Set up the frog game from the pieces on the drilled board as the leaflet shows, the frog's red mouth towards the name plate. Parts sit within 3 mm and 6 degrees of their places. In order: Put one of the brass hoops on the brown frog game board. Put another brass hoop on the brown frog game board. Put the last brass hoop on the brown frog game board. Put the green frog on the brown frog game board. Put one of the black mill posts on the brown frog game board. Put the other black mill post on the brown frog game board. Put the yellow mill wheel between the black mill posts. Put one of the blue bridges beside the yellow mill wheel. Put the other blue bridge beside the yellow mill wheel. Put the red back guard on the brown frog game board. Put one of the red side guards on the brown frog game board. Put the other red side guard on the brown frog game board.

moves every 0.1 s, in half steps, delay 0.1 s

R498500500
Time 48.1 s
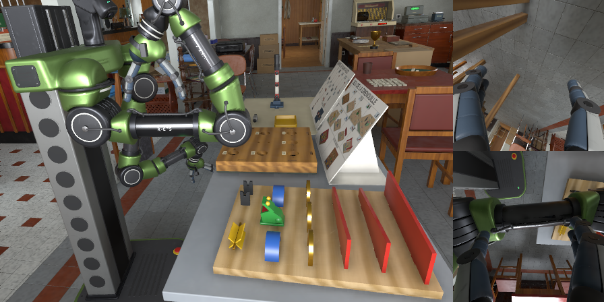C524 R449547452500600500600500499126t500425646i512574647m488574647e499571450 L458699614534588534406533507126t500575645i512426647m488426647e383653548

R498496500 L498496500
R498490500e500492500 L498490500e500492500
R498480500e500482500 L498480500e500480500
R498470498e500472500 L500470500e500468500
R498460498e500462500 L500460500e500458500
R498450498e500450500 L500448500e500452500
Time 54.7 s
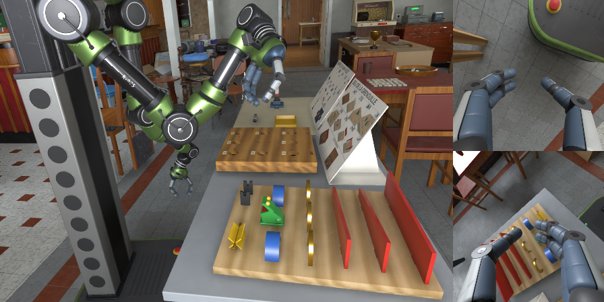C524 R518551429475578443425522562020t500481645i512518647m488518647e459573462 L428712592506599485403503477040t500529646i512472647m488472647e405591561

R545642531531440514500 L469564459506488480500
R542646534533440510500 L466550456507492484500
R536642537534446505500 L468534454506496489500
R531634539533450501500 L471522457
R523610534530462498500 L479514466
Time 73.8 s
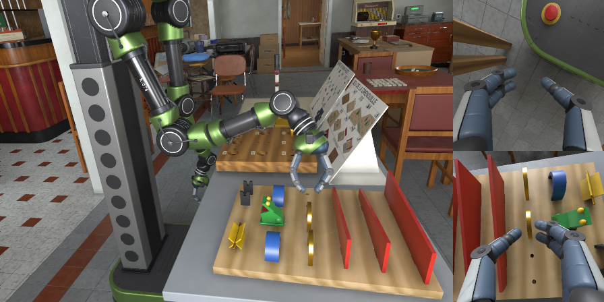C524 R547608425488582444402500520021t500480645i512518647m488519647e455586474 L457727601520597485403517482040t500529646i512472647m488472647e442591586

R497520497
R497540491t500503500i500496500m500495500
R494556489t500504500i500495500m500494500
R497552491t500504500i500495500m500494500
R499536496t500504501i500495500m500494500
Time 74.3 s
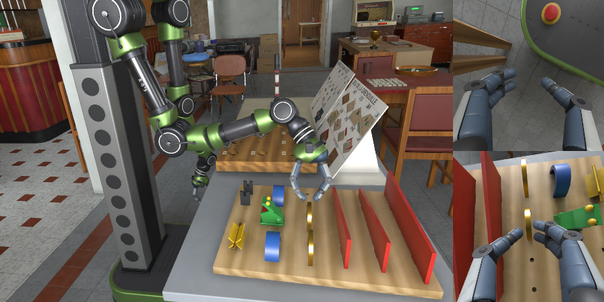C524 R547615423488582444402500521014t500483645i512515647m488515647e453587474 L457727601520597485403517482040t500529646i512472647m488472647e442591586

R499516498t500504501i500495500m500494500
Rt500505500i500495500m500494500
Rt500501500i500494500m500499500
Rt500505498i500497499m500496498
Rt500512494i500492496m500490495
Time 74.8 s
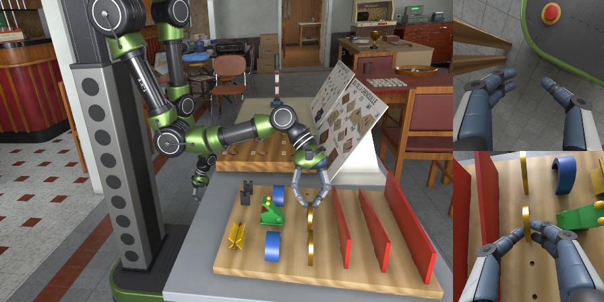C524 R547618423488582444402500520007t500486646i512510648m488511648e453587474 L457727601520597485403517482040t500529646i512472647m488472647e442591586

Rt500519490i500488493m500485493
Rt500520490i500485493m500484493
R498498501
Ri500485493
hold
hold
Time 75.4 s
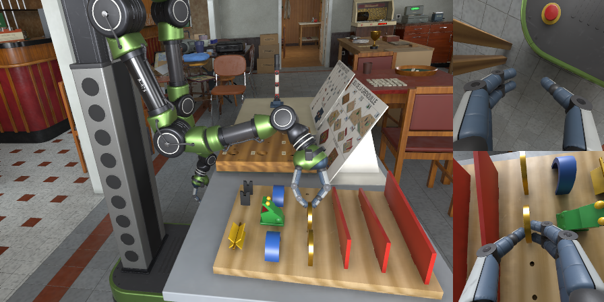C524 R547619423488582444402500521004t500488645i512510646m488510647e452587474 L457727601520597485403517482040t500529646i512472647m488472647e442591586

R498480501
R500462504
R501440519
R504430539
R506440574
R509460605
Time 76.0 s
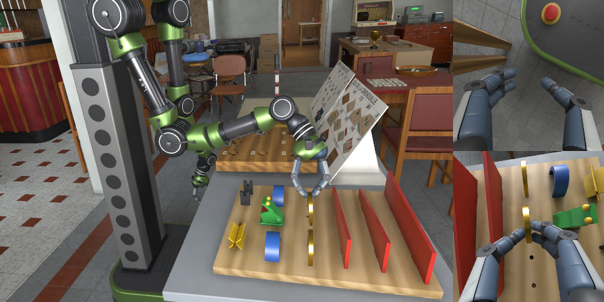C524 R547611426488582444402500520004t500488645i512510646m488510647e454587474 L457727601520597485403517482040t500529646i512472647m488472647e442591586

R511478624501500502500
R512482630
R512484630
R512484632501500502500
R512484632
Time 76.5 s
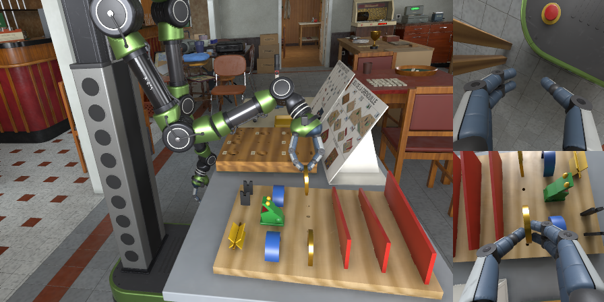C524 R550604451488582444402500520004t500489645i512510646m488510647e457586481 L457727601520597485403517482040t500529646i512472647m488472647e442591586

R512484632501500502500t500518492m500483492
R512486632501500502500
R512486630
R512484630501500502500
R512484630
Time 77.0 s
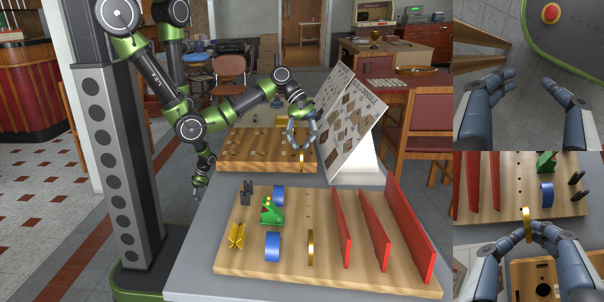C524 R552601480487582444402498520004t500488645i512510647m488510647e464582491 L457727601520597485403517482040t500529646i512472647m488472647e442591586

R512484630
R512484630503500501500
R512484630
R512484630503498503500
R512484630
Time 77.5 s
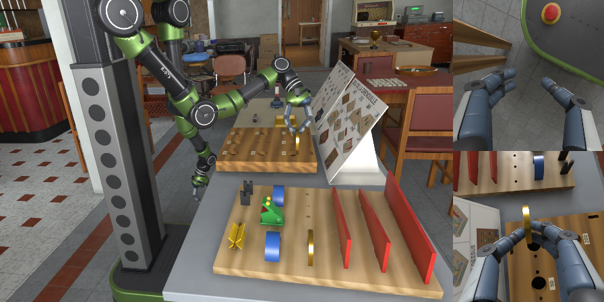C524 R555598509486582444402497520004t500488645i512510647m488510647e472575504 L457727601520597485403517482040t500529646i512472647m488472647e442591586

R512486630
R512490626
R511498617501500502500
R506518587
R502538552
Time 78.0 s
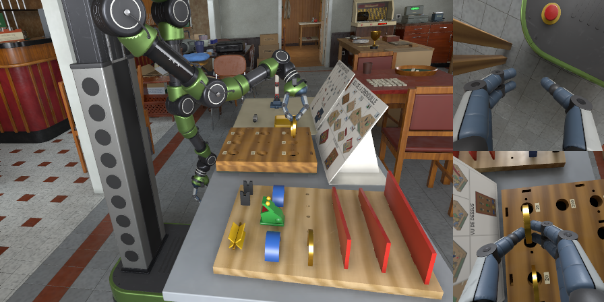C524 R558596537485582444402496519004t500488645i512510647m488510647e480562520 L457727601520597485403517482040t500529646i512472647m488472647e442591586

R499542520t500517492i500484492
R500534504
R500524500
R497522499
hold
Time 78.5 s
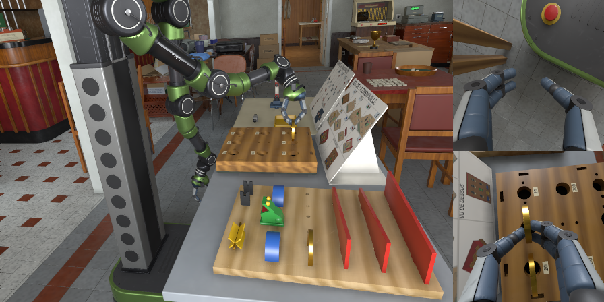C524 R559604544485582445402495519004t500488645i512510646m488510647e482557524 L457727601520597485403517482040t500529646i512472647m488472647e442591586

R497506499
hold
hold
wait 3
R497496497
hold
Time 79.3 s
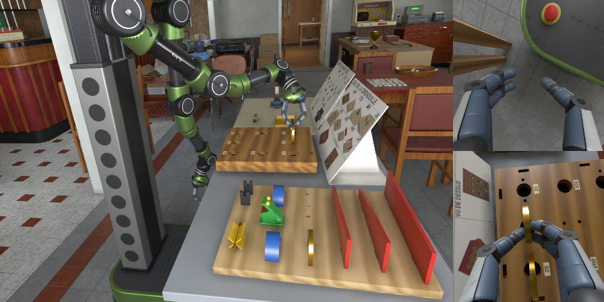C524 R559606544485582445402495519004t500488645i512510646m488510647e482558524 L457727601520597485403517482040t500529646i512472647m488472647e442591586

hold
hold
R499500498
R497502497499500498500
R497506497
R495508498
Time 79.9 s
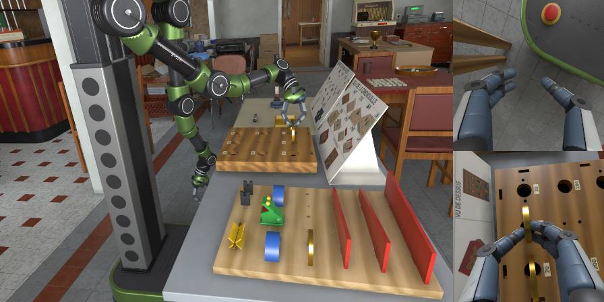C524 R559606544485582445402496519004t500488645i512510646m488510647e482558524 L457727601520597485403517482040t500529646i512472647m488472647e442591586

R497510499
R497512499
R497512499
R497510499
R497512499
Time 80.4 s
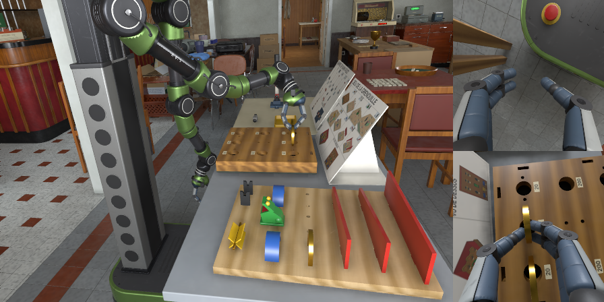C524 R559609544486582445402496519004t500488645i512510646m488510647e482558524 L457727601520597485403517482040t500529646i512472647m488472647e442591586

R499512498
R499512498
hold
Rt500516493i500484492
R497502497
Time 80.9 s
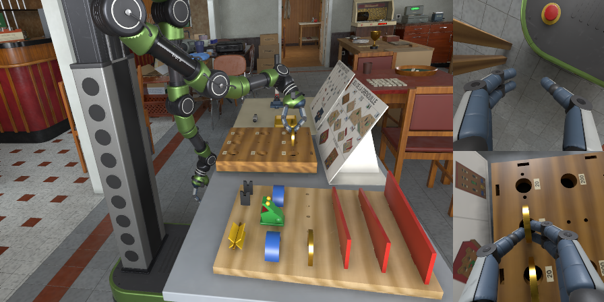C524 R559611544486582445402496519004t500488645i512509646m488510647e482558524 L457727601520597485403517482040t500529646i512472647m488472647e442591586

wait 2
R497500497t500510496i500490495m500489495
R497498497t500502499i500498499m500498499
Rt500499500i500501500m500501500
Rt500498500i500502500m500502500
Rt500497500i500503500m500503500
Rt500494500i500507500m500508500
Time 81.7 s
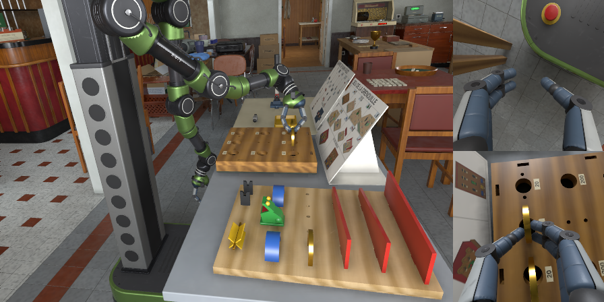C524 R559611544486582445402496519009t500486645i512512646m488512647e482558524 L457727601520597485403517482040t500529646i512472647m488472647e442591586

Rt500494500m500507500
R497496499t500497500
R497478499
R497458499
R497446499
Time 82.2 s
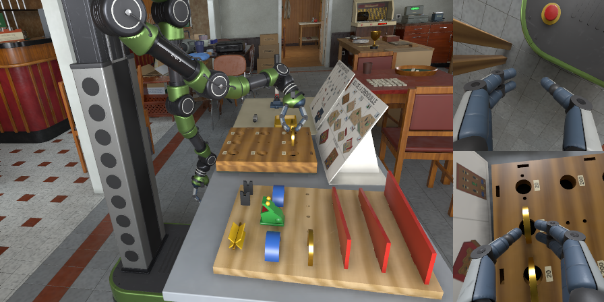C524 R558609544486582445402496519021t500480645i512518647m488519647e482558524 L457727601520597485403517482040t500529646i512472647m488472647e442591586

R497448499
R497462499
hold
hold
hold
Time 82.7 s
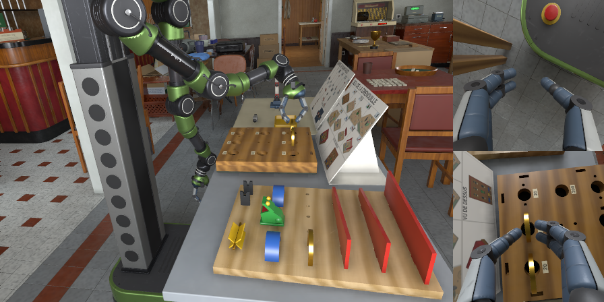C524 R558601544486582445402496519021t500480645i512518647m488519647e482558524 L457727601520597485403517482040t500529646i512472647m488472647e442591586

hold
B492500500
B477500500
B461500500
B454500500
B456500500
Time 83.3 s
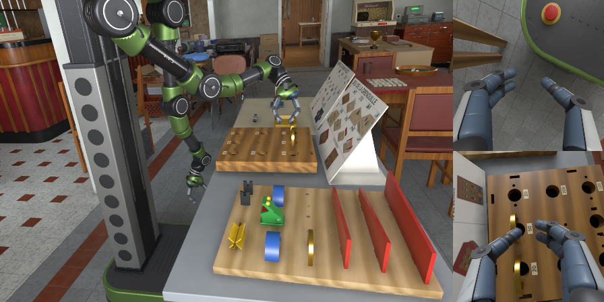C524 R548602545485582445402495519021t500480645i512518647m488519647e473559525 L447727603519597485403516482040t500529646i512472647m488472647e433591587

B468500500
B485500500
hold
hold
hold
